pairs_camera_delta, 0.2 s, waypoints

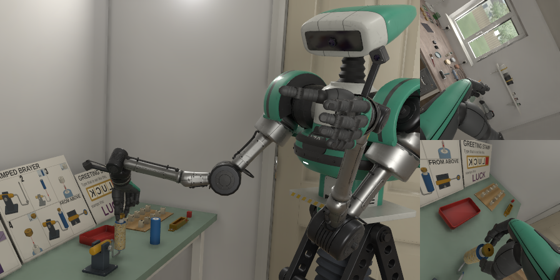R -291 242 1707, -7 99 13, 17 -11 98, 32, tips 15 23 124, 24 70 125, 6 70 125, -10 40 66, -21 39 60. L 136 -56 738, -90 -14 -41, -36 -29 89, 96, tips 15 12 123, 21 -106 124, 4 -106 125, -13 -107 122, -28 -104 102. Base. Camera 658, 5 -99 -15

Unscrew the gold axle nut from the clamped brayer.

R: position x=-1 y=-3 z=-1 rotation rx=-1.1 ry=+22.2 rz=+2.1 grip=+1 thumb thumb_x=+0 thumb_y=+0 thumb_z=+0 middle middle_x=+0 middle_y=+0 middle_z=+0 ring ring_x=+0 ring_y=+0 ring_z=+0 little little_x=-1 little_y=+0 little_z=+0 | L: position x=+0 y=+0 z=+0 rotation rx=+0.1 ry=+0.0 rz=-0.2 | base forward=+0 left=+0 turn_left=+0.0
